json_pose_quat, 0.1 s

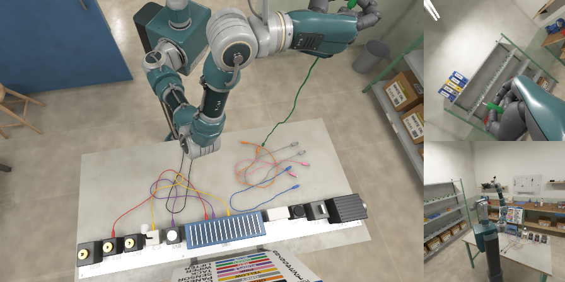R 521 -112 901, 18 98 2, 98 -18 0, 2, tips 18 34 106, 18 57 108, 6 45 63, -10 44 55, -22 42 51. Base. Camera 500 -539 1142, -19 33 -92, 86 52 1
{"arm": {"position": [0.521, -0.112, 0.901], "rotation": [0.456, -0.537, -0.448, -0.550], "gripper": 0.002, "thumb": [0.018, 0.034, 0.106], "index": [0.018, 0.057, 0.108], "middle": [0.006, 0.045, 0.063], "ring": [-0.010, 0.044, 0.055], "little": [-0.022, 0.042, 0.051]}, "base": [0.000, 0.000, 0.000]}

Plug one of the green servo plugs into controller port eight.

{"arm": {"rotation": [0.455, -0.538, -0.448, -0.550], "gripper": 0.000, "thumb": [0.019, 0.038, 0.104], "index": [0.019, 0.052, 0.106]}, "base": [0.011, 0.014, -0.057]}
